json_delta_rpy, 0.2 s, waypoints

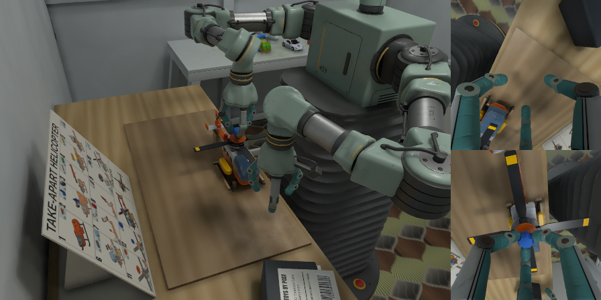R 385 -16 159, 1 -1 -100, -76 65 -1, 23, tips 0 -19 146, 17 10 146, -18 9 146. L 399 228 122, 0 0 -100, 48 88 0, 70, tips 0 43 145, 37 -21 145, -37 -22 145. Base. Camera 733 745 686, -31 -75 -58, -93 37 2

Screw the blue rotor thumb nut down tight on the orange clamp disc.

{"right": {"position": {"x": -0.7, "y": 0.0, "z": -0.9}, "rotation": {"roll": -0.1, "pitch": 0.0, "yaw": -34.5}, "grip": 0.06, "thumb": {"thumb_x": 0.0, "thumb_y": 5.8, "thumb_z": -2.3}, "index": {"index_x": -6.7, "index_y": -3.6, "index_z": -2.8}, "middle": {"middle_x": 5.8, "middle_y": -4.2, "middle_z": -2.5}}, "left": {"position": {"x": 0.0, "y": 0.0, "z": -0.3}, "thumb": {"thumb_x": 0.0, "thumb_y": 0.2, "thumb_z": -0.3}, "index": {"index_x": -0.5, "index_y": -0.3, "index_z": 0.1}, "middle": {"middle_x": -0.3, "middle_y": -0.1, "middle_z": 0.1}}, "base": {"forward": 0.0, "left": 0.2, "turn_left": 0.0}}
